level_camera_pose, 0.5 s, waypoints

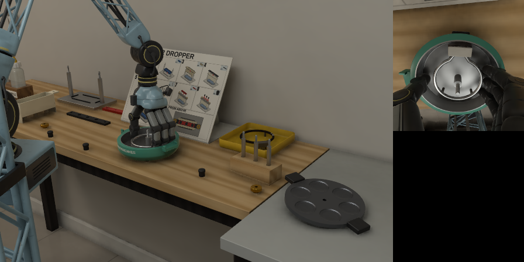R -172 588 1466, -4 100 -4, 70 -1 -71, 123, tips 0 -77 176, 30 62 178, 0 69 179, -30 61 179. Camera 636, -1 36 93, 100 3 0
R457647617496600496570499429123t500500500i500500500m500500500r500500500

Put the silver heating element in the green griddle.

R457645616496600496570500429123t500501500i500494503m500500499r500502500
